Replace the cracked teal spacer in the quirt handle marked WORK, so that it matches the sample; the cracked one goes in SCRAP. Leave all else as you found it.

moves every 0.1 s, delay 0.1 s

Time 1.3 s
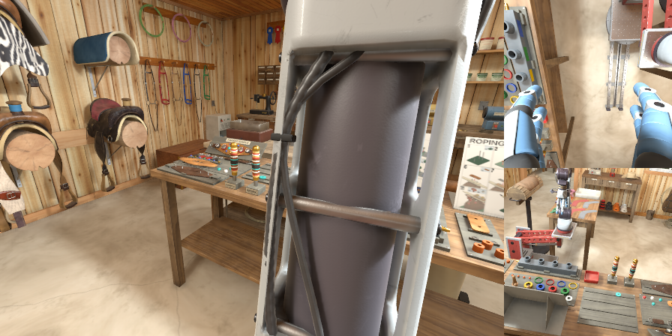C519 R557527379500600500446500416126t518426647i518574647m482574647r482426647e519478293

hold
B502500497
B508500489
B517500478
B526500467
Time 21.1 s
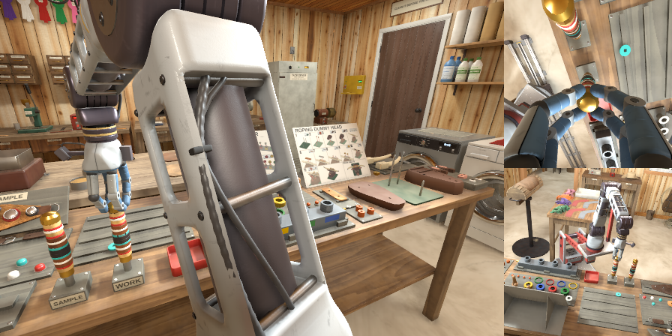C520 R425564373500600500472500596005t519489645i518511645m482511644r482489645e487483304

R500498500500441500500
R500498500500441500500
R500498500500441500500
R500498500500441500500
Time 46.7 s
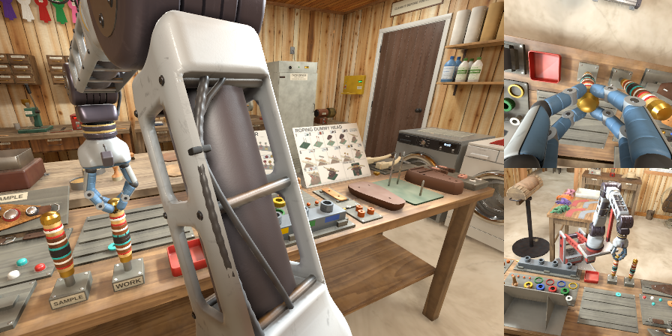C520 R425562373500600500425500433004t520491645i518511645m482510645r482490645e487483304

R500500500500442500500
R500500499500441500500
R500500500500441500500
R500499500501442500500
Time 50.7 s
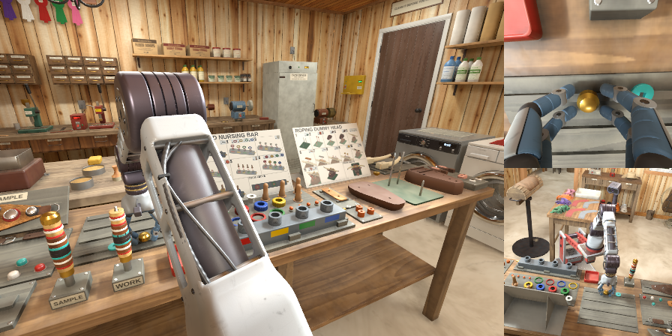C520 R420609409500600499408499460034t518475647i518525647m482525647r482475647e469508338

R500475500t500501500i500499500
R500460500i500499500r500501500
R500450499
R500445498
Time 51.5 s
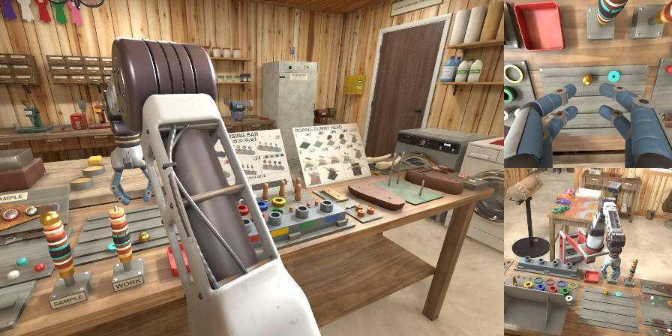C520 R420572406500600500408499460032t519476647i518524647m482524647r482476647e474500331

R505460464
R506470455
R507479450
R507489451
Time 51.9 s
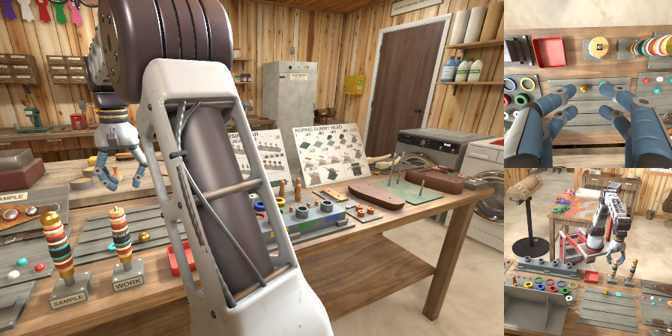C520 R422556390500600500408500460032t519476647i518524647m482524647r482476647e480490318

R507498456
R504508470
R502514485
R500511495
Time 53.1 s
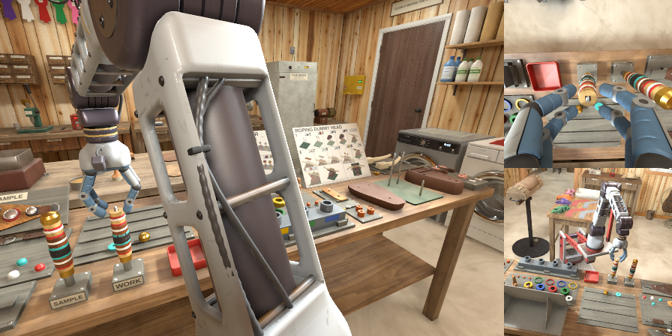C520 R425566373500600499408499460030t519477647i518523647m482523647r482477647e487483304

R500531500t500502500i500499500m500499500r500502500
R500521500t500504500i500496500m500496500r500503500
R500511500t500505501i500494501m500495501r500505501
R500505500t500509500i500491500m500491500r500504500
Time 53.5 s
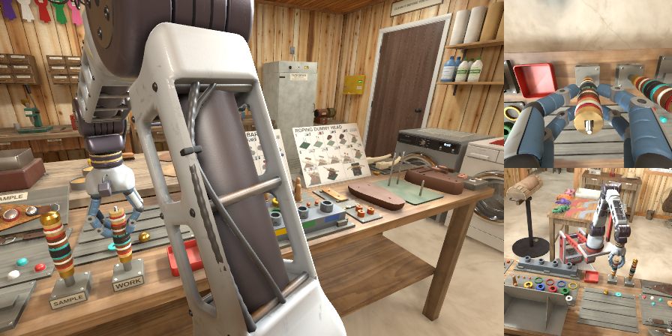C520 R425578373500600499408500460023t519481646i518520646m482520646r482480646e485484307

Rt500505500i500496500m500495500r500505500
Rt500505500i500495500m500495500r500505500
Rt500499500i500501500m500499500r500505500
Rt500503499i500496499m500496499r500503499
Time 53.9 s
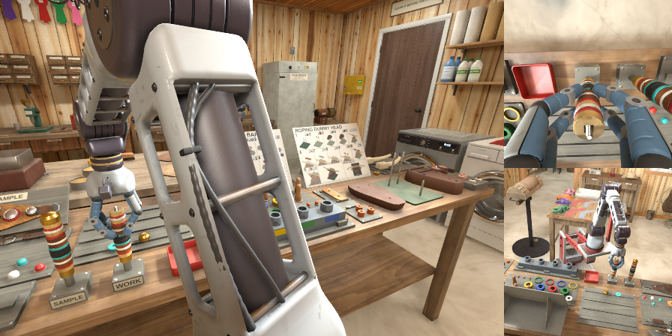C520 R425579373500600499408499460012t519487647i518515647m482514647r482486647e485484307

Rt500506497i500492496m500492496r500506497
R500499500t500505498i500494498m500495498r500502498
R500492500
R500484500t500503499r500502499
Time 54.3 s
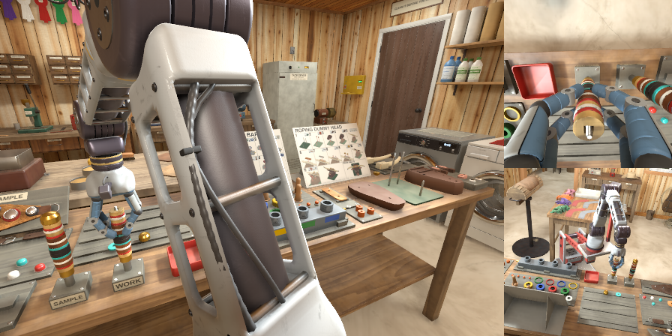C520 R425578373500600499408499460010t519488646i518514646m482512646r482487646e485484307

R500472500
R500463500
R501459501t499504499i500495498m500495498r500504499
R502462505i500494498
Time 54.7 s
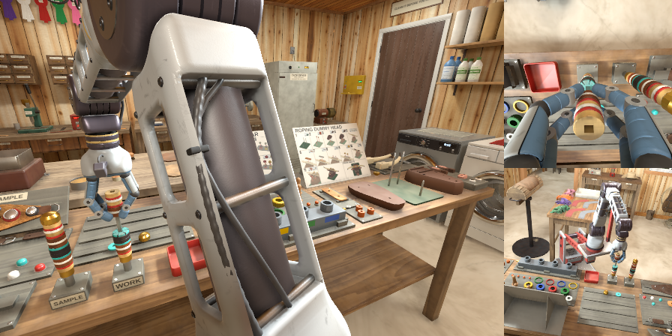C520 R425565373500600500408499460010t519487646i518514646m482512646r482487646e487483304

R505474516t499505498m500494498r500505498
R509488528i500494498
R513499539
R516505547r500504499
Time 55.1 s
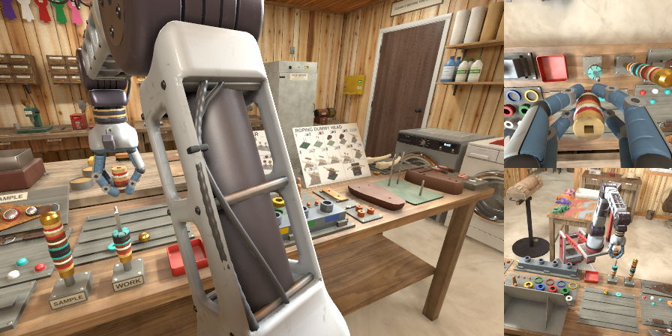C520 R428555382500600499408499460009t519488646i518513646m482512646r482488646e487484307

R516513549t500503498i500495498m500496498r500502499
R515519547t500503499i500496499m500496499
R514526544i500495498r500503499
R513533539i500496499m500497499r500502500
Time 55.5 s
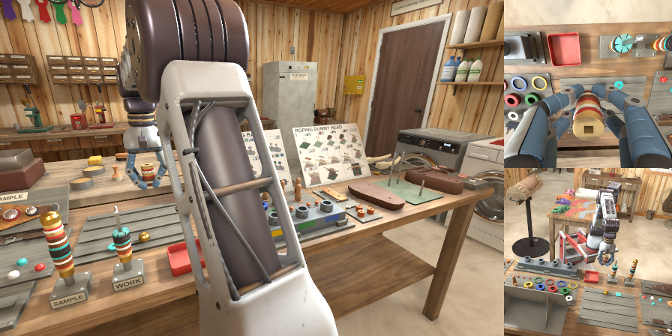C520 R435562403500600499408499460010t519487646i518513646m482512646r482487646e484490321

R511540532r500503499
R508545526t500504498i500495498m500495498
R506549519t499505498i500494498r500505498
R504551512
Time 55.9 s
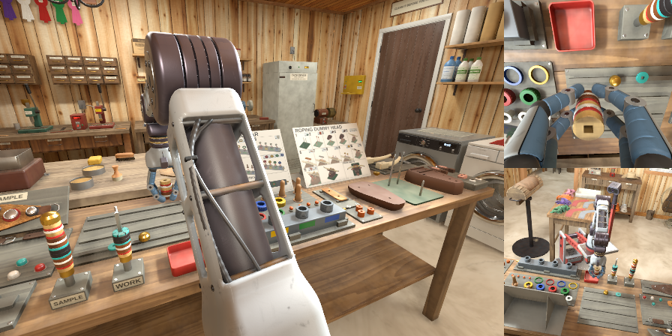C520 R439580416500600499408499460009t519488646i518513646m482512646r482487646e482498333

R502551507
R501549504
R500539501
R500527500
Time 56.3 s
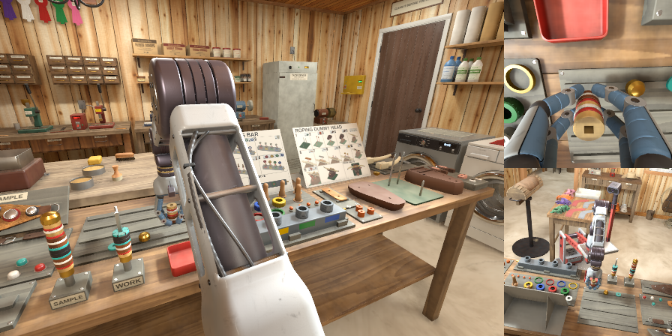C520 R440602419500600499408499460009t518488646i518513646m482512646r482488646e480504340

R500513499
R500504500t500503499i500496499m500497499r500501500
hold
R500500500
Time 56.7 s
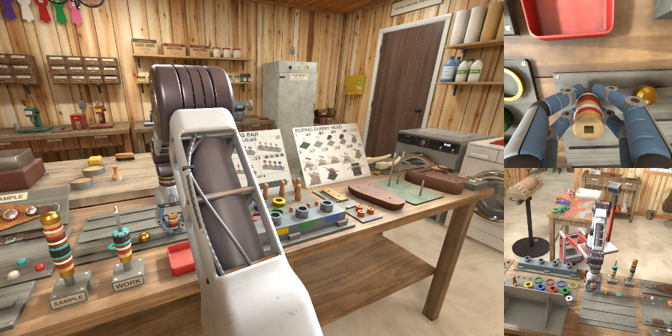C520 R440607419500600499408499460010t519488646i518513646m482512646r482487646e479506342

R500501500r500502499
R500504500
R500508500
R500509500
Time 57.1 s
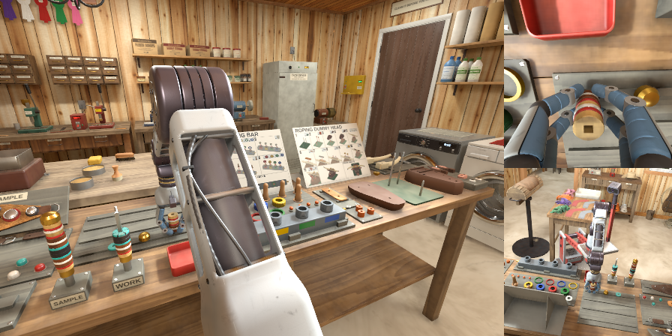C520 R440608418500600499408499460010t519487646i518513646m482512646r482487646e479506342

R500508500
hold
hold
R500500500t500504498i500495498m500496498r500503499
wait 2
Rt499504499m500496499
Rt499503499i500496498m500497499
Rt500501500i500498500m500499500r500501500
Rt501500500i500501500m500500499r500499500
Rt500499500m500501500
Ri500501500r500499500
Rt500499500i500501500m500501500r500498500
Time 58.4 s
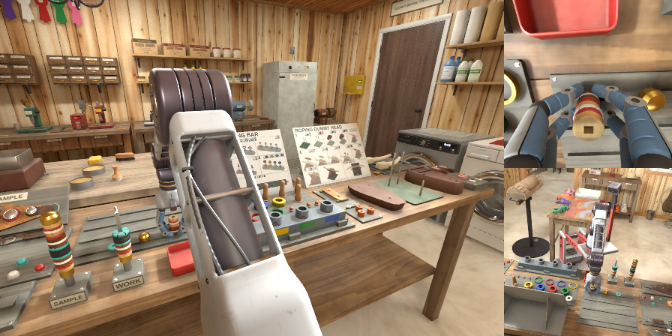C520 R440610418500600499408499460011t519487646i518514646m482513646r482486646e479507343

Rt500497500i500503500m500503500r500497500
Rt500494500i500506500m500507500r500494500
Rt499493500i500507500m500508500r500494500
Rt499496500i500507500m500506500r500496500
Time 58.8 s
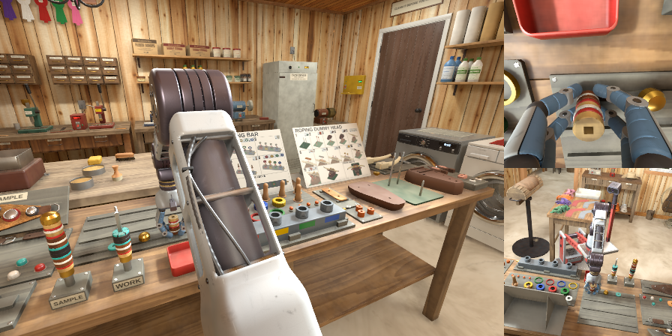C520 R440610418500600499408499460016t519484646i518516646m482516646r482483646e479507343

Ri500506501m500502501r500498501
R500491500t500497501i500508501m500503501r500496501
R500479500t500496501
R500464500t500497500i500502500
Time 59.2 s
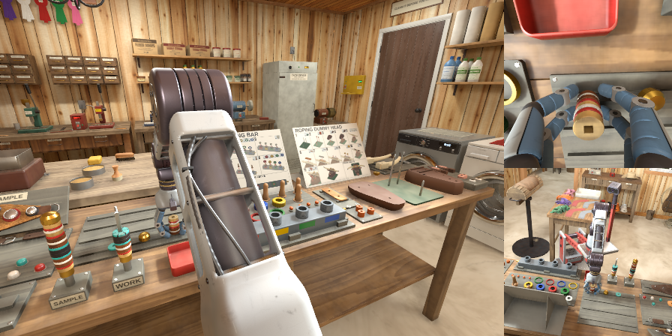C520 R440609418500600499408499460028t518479646i518524647m482521646r482479647e479506342

R500453499i500498500
R500445497m500501500
R498445494
R496446487
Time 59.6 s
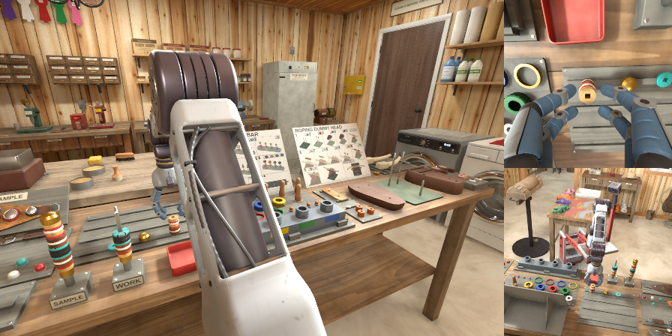C520 R440590418500600500408499460033t518476647i518525647m482523647r482476647e481501337

R494449480
R491455471
R487462462
R485472455
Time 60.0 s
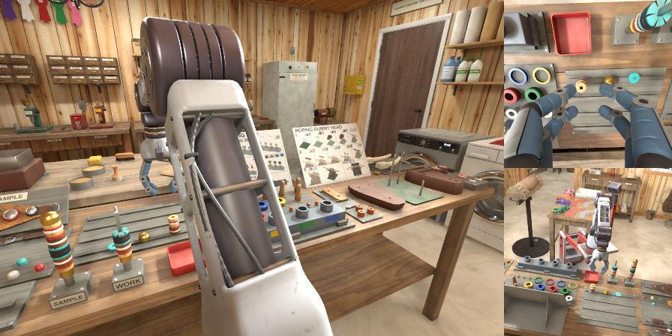C520 R437568410500600500408500460032t518476646i518524647m482524647r482476647e483494328

R483481451
R483489448
R483495448
R485502455
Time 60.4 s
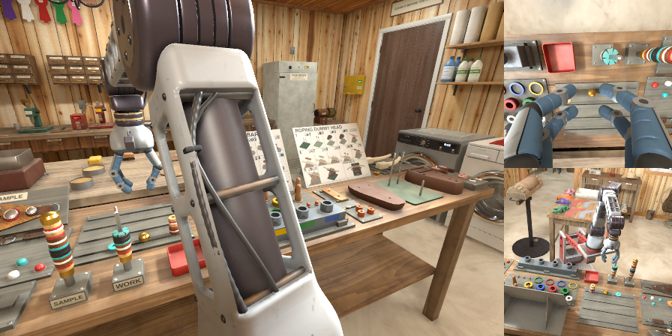C520 R430558389500600500408500460032t518476646i518524647m482524647r482476647e486486312

R488509466
R493519480
R497528492t500501500i500498500m500499500r500501500
R499533499t500504500i500496500m500496500r500504500
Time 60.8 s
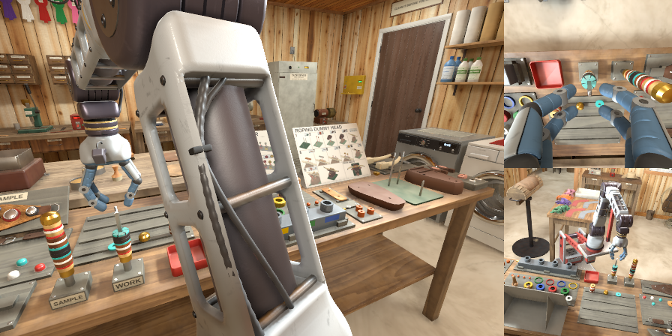C520 R425562373500600500408500460032t518476646i518524647m482524647r482476647e487483304

R500533501t500503499i500494498m500495498r500506498
R500529501t500501500i500499500m500499500r500501500
R500524500t500502500i500498500m500498500r500502500
R500515500t500505501i500496501m500495501r500504501
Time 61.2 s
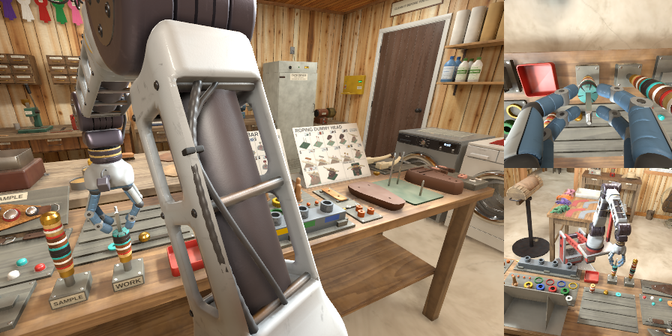C520 R425576373500600499408499460024t518479646i518520646m482520646r482480646e485484306

R500507500t500509500i500491500m500491500r500508500
Rt500502499i500497499m500497499r500503499
Rt500504498i500492497m500493497r500508497
Ri500494497m500496498r500505498
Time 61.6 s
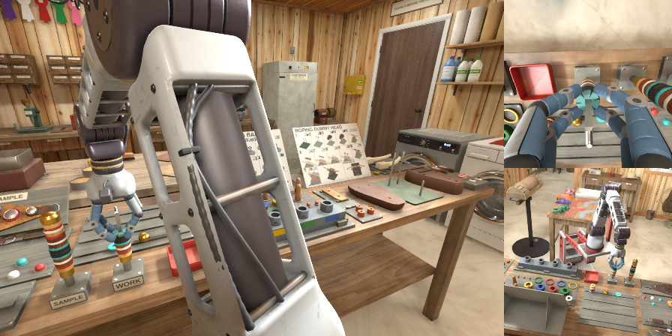C520 R425580373500600499408499460016t519484647i518516647m482515647r482484647e484485307

Rm500496499
Ri500496499
R500496501m500496499
R500490500
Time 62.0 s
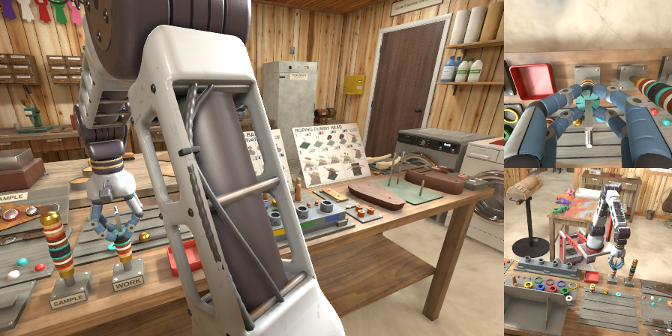C520 R425580373500600499408499460014t519485646i518515646m482515646r482486646e484485307

R500482500i500495499
R500477500t500504499i500494498m500495499r500504499
R500478500t500503499i500495498m500496499r500503499
R500483500
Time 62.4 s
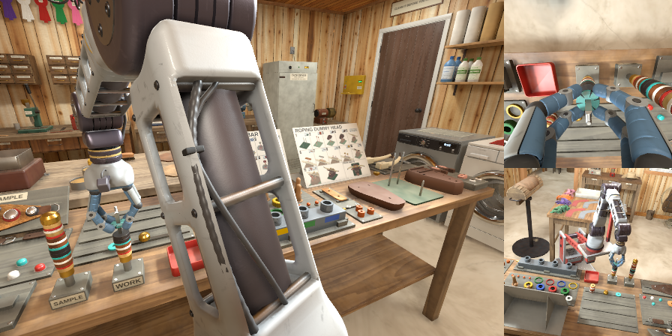C520 R425573373500600499408499460014t519485646i518515646m482514646r482486646e486484306

R500490500r500504499
R500496500i500496499
hold
hold
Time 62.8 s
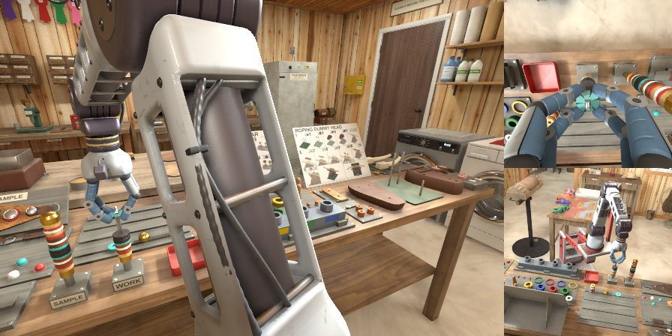C520 R425569373500600499408499460013t519485646i518514646m482514646r482486646e486483305

R500487500
R501473500i500495498
R505467502i500494498m500495498r500505498
R511471506
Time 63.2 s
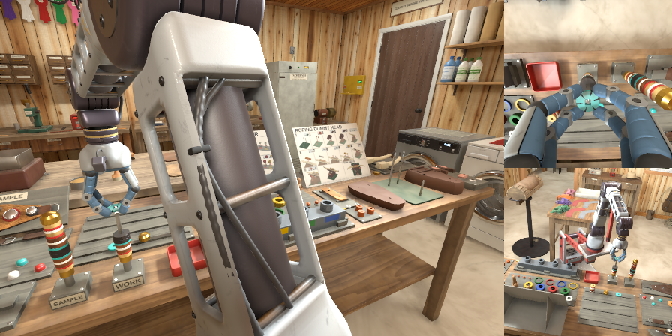C520 R425563373500600500408499460014t519485646i518515646m482514646r482486646e487483304

R526483513
R540497519500499499500
R548510523
R548521523
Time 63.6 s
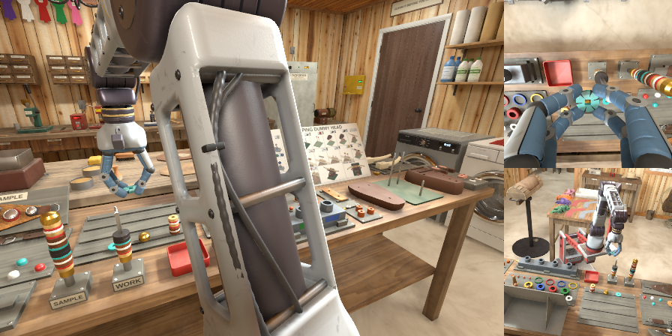C520 R436555378500600499408500460013t519485646i518514646m482514646r482486646e492481303

R542534520
R534544517t499504499i500494498m500495498r500506498
R523552512500499500500t499505498i500493497m500494497r500507497
R514556507t500506498i500492497m500493497r500508497
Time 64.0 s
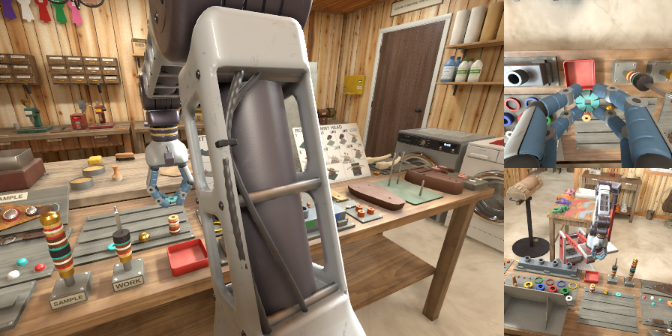C520 R454569387500600499409500459013t519485646i518514646m482514646r482486646e496482306

R506558503t500506498
R502557501
R500546500501499500500
R500532500
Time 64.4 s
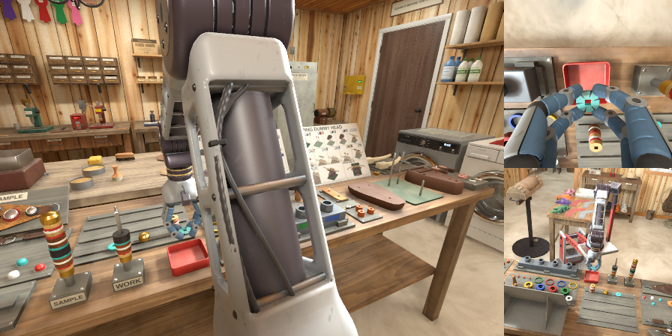C520 R458594389500600499409499458012t519486646i518514646m482513645r482487646e494485315

R500516500
Rt499503499i501495498m501496499r501504498
hold
hold
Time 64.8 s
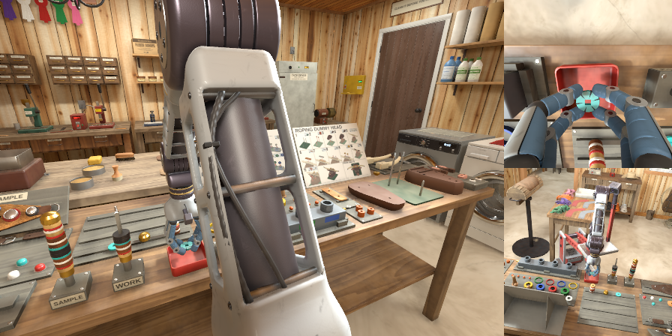C520 R458603389500600500409500458012t519486646i518514646m482514645r482486646e492487318

R500510500
R500520500
R500521500
R500514500t500502499i500496499m500497499r500503499
